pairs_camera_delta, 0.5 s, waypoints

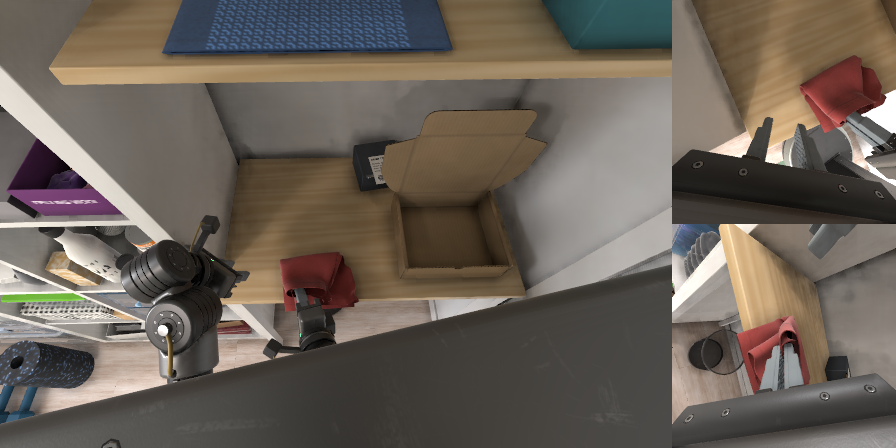R -79 157 707, -32 -51 80, -1 -84 -54, 4. L -209 98 668, 23 14 96, 83 49 -27, 32. Base. Head -13 60. Camera 740, 0 -49 -87

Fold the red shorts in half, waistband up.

R: position x=+1 y=+14 z=+9 rotation rx=+2.4 ry=-0.4 rz=-0.5 grip=+13 | L: position x=+0 y=+0 z=+0 | base forward=+0 left=+0 turn_left=+0.0 | head pan=+0.1 tilt=+0.0
